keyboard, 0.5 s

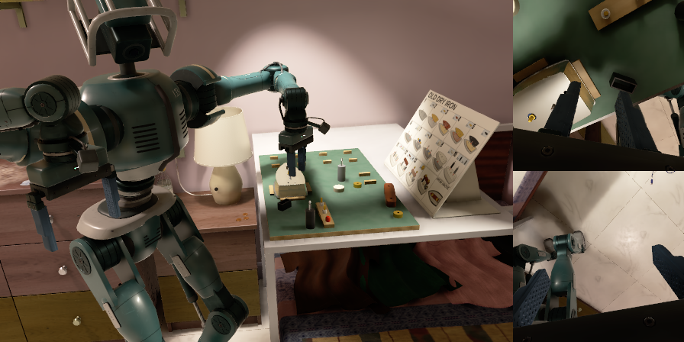R -302 328 616, 0 100 0, -56 0 -83, 110. L 88 477 1166, 0 100 0, -63 0 -78, 39. Base. Camera 603, -2 38 93, 100 6 0

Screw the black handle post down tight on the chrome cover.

L> d8 s58 q20
